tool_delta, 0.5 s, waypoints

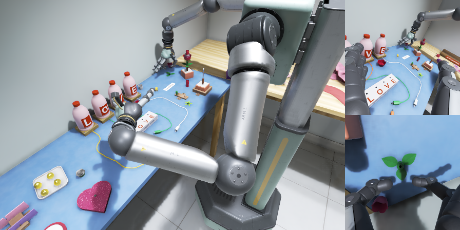R -59 668 1277, -4 100 -4, -86 -6 -50, 31, tips 0 -26 129, 23 102 130, 0 23 131, -23 102 130. L -169 442 628, -1 7 100, 96 -27 3, 126, tips 0 76 145, 23 -74 147, 0 -74 147, -23 -74 147. Base. Camera 1492, -3 65 76, 100 4 0

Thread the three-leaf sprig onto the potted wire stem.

R498498544500499500500t500500500i500499501m500500500r500499501 L500500500500500500500 B500500500
